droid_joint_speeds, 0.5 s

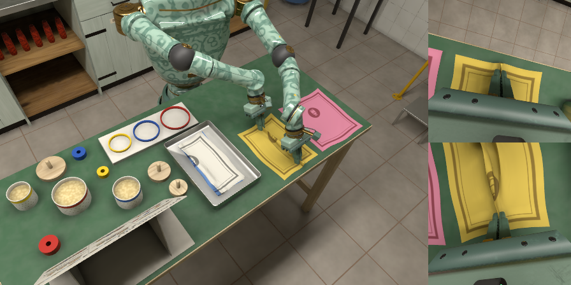R joints 104 -19 -118 64 -118 66 -124, 536 163 856, 41 11 -91, 30 -95 1, 2. L joints 82 16 -68 45 72 -84 -109, 733 224 856, 41 12 -91, 30 -95 1, 2. Torso joints 273. Base. Camera 1271 -388 1905, -55 26 -80, 36 93 5

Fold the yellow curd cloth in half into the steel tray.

[0.08, 0.02, 0.04, 0.06, 0.04, 0.05, 0.01, 1.00, 0.03, 0.05, 0.03, 0.11, 0.06, -0.11, 0.04, 1.00, 0.000, 0.000, 0.000, 0.000]
